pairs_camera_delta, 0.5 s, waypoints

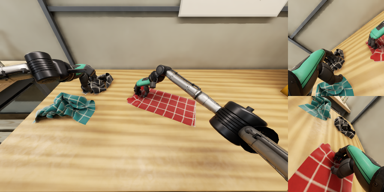R -16 -6 659, -6 72 69, -91 -32 25, 27, tips 15 28 123, 21 70 125, 4 71 125, -12 70 122, -28 79 110. L -243 -56 490, 0 53 85, 0 85 -53, 50, tips 15 -14 124, 21 -79 125, 4 -79 125, -12 -79 121, -28 -82 110. Base. Head 0 35. Camera 1282, 0 -73 -68

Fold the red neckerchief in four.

R: position x=-5 y=+2 z=+4 rotation rx=-0.5 ry=+0.8 rz=-0.9 grip=+29 thumb thumb_x=+0 thumb_y=-22 thumb_z=+1 index index_x=+0 index_y=+8 index_z=+0 middle middle_x=+0 middle_y=+8 middle_z=+0 ring ring_x=+0 ring_y=+9 ring_z=+0 little little_x=+0 little_y=+2 little_z=-1 | L: position x=+0 y=+0 z=+1 grip=+1 thumb thumb_x=+0 thumb_y=+0 thumb_z=+0 index index_x=+0 index_y=-1 index_z=+0 ring ring_x=+0 ring_y=+0 ring_z=+0 little little_x=+0 little_y=+0 little_z=+0 | base forward=+0 left=+0 turn_left=+0.0
